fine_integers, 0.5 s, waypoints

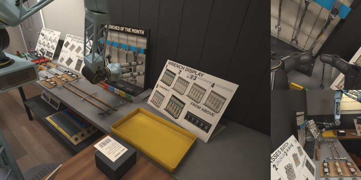R 627 -267 1032, 96 -5 -27, 6 -92 38, 18, tips 0 -22 157, 30 124 157, 0 19 160, -30 125 157. Camera -171 -827 1437, 75 46 -48, 53 -84 3
62667,-26712,103173,22742,4138,16984,1799,0,-2181,15747,3034,12392,15725,0,1949,16021,-3034,12480,15684

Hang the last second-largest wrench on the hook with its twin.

58211,-27168,104173,22381,10147,11897,1811,0,-2136,15750,3034,12330,15791,0,1884,16012,-3034,12419,15733
